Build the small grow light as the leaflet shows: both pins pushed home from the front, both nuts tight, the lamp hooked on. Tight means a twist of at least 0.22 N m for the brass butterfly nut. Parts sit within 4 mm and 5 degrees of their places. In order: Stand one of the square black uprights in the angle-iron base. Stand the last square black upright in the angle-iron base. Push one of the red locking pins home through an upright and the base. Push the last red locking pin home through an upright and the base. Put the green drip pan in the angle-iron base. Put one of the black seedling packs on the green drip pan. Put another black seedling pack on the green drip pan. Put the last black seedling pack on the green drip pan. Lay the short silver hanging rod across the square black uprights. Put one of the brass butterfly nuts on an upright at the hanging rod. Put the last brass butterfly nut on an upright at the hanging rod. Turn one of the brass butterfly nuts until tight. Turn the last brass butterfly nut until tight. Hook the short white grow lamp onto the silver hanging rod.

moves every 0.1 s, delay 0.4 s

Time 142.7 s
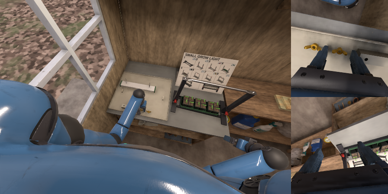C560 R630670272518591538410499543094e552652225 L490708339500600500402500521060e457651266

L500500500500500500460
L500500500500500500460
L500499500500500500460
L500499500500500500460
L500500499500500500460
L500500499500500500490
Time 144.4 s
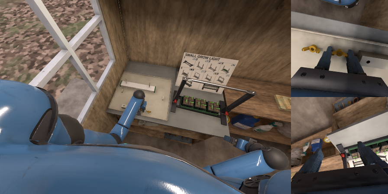C560 R630670272518591538410499543094e552652225 L490710339500600500402500521041e457651266

hold
hold
R495498509498499501460 L491495501
R488496519496498503460 L480489502
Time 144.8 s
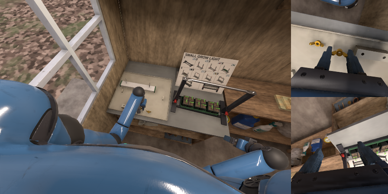C560 R630670272518591538410499543094e552652225 L490700339500600500402500521041e457651267

R477499527494498504460 L470488502
R466503531493497505465 L463489501
R459506530494497505500 L462489501
R457509527494497504500 L465489501
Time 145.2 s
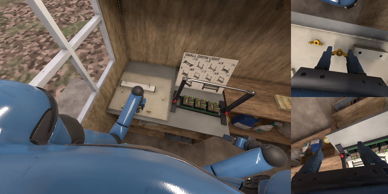C560 R628670275516592536409499542093e553652225 L487699339500600500402500522041e457651267

R455511525494497504500 L472491501
R455512523495497504500 L480494500
R455512522496497503500 L490497500
R454511522496497503500
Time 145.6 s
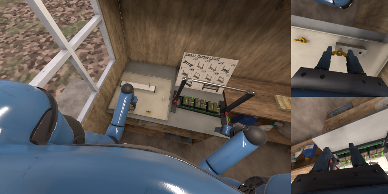C560 R613672288509596527408497539051e555652225 L471694340501600500402501521041e454652264

R453510522496497503500
R453510522497498502500
R454509521497498502500
R453508522497497502500
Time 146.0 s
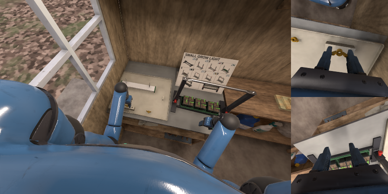C560 R593677298504598519407497535051e554652224 L464691340500600500402500521041e453652263

R453507522497497502500
R454507522497498502500
R454506523497498502500
R454505523497498502500
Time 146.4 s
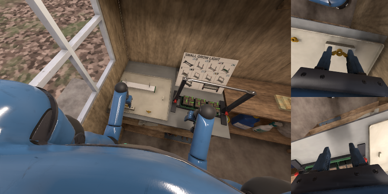C560 R572681308501599514405497532051e556652226 L464691340500600500402500521041e453652263

R454504523497498502500
R454504524497497501500
R453505524497497501500
R453505523498498501500
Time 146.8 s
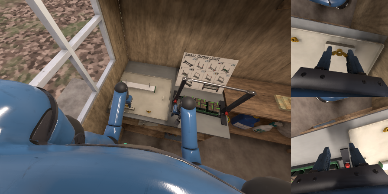C560 R552684318499600508404497529051e555652236 L464691340500600500402500521041e453652263

R454507522498498501500
R455511520498497500500
R460516515
R466520509499498500500
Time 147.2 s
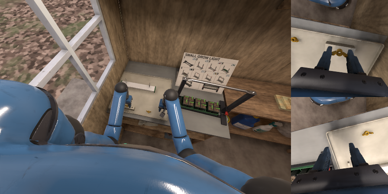C560 R531686328498600503403498526051e551649249 L464692340500600500402500521041e453652263

R477519503
R487515500500499500500
R495509498
R499502499
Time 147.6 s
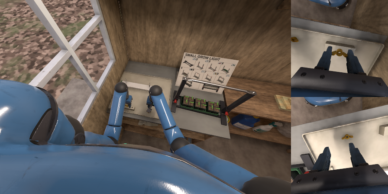C560 R513692335499600501403499523051e543644260 L464692340500600500402500521041e453652263

hold
hold
R498510501500501500500
R497519501
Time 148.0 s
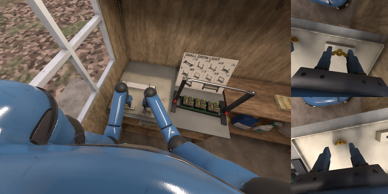C560 R507698335500600500402500521051e540643262 L464692340500600500402500521041e453652263

R498521501
R499520500
R500517500
R500513500
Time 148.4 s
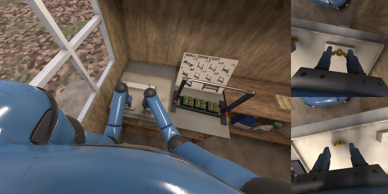C560 R507701336500600500403500522051e539643263 L464692340500600500402500521041e453652263

R500506500
hold
hold
R501500500500500500460
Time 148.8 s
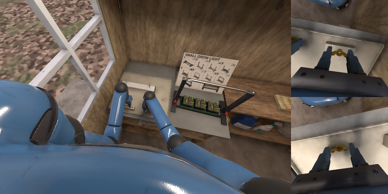C560 R506709336500600500403500522051e539643263 L464692340500600500402500521041e453652263

R501500500500500500460
R500500500500500500460
hold
R500500500500500500490
R500500500500500500490
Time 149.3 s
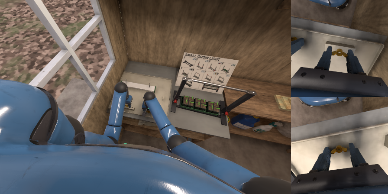C560 R506710336500600500403500522051e539643263 L464692340500600500402500521041e453652263

R500500499500500500490
hold
hold
R500500500
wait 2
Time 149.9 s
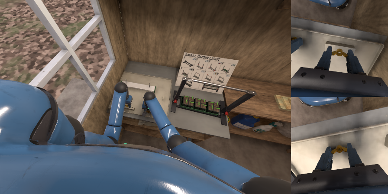C560 R507710336500600500403500522041e539643263 L464692340500600500402500521041e453652263

hold
R500489500
R500478500
R500477500
R500481500
R500488500
hold
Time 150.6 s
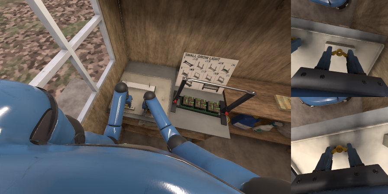C560 R506707336500600500403500522041e539643263 L464692340500600500402500521041e453652263

hold
hold
L496500487
L492500475
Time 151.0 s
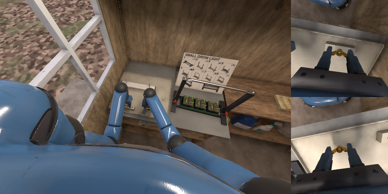C560 R507700336500600500403500522041e539643263 L464692340500600500402500521041e453652263

L491499472
L493499475
L496500485
hold
hold
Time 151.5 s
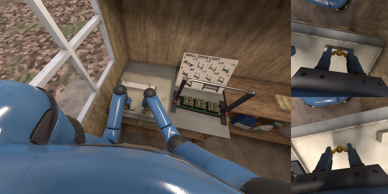C560 R506700336500600500403500522041e539643262 L463692334500600500402500521041e452652257

hold
L500499500
R500495499e500496499 L500495499e500496500
R500488499e500489499 L500488499e500488500
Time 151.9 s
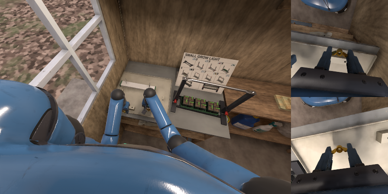C560 R507700336500600500403500522041e539643263 L461691328500600500402500521041e451652251

R500481500e500482500 L500481500e500482500
R500476500e500480500 L500476500e500480501
R500474500e500480500 L500475500e500480501
R500478500e500480500 L501478500e500480501
